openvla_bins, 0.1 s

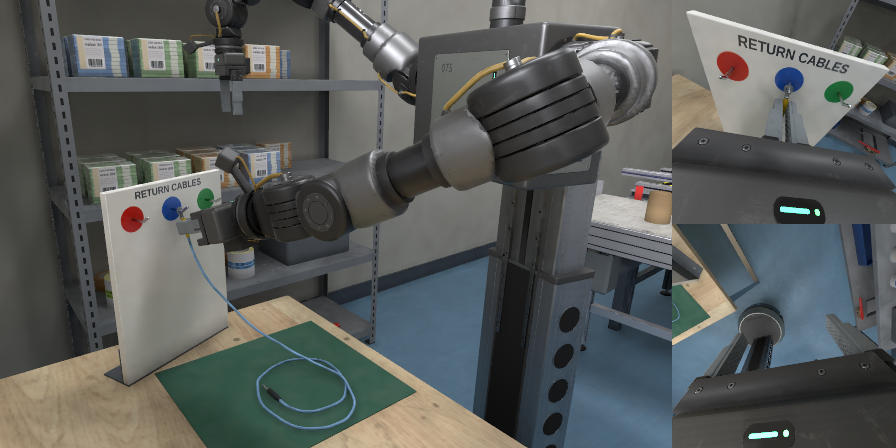R -244 -271 1149, -1 96 28, -41 -26 87, 110. L -225 3 751, -83 11 55, 51 -25 82, 6. Base. Camera 451, 1 -96 -28

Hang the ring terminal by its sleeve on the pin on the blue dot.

128 128 128 128 128 128 255 125 128 130 128 128 128 1 128 128 128
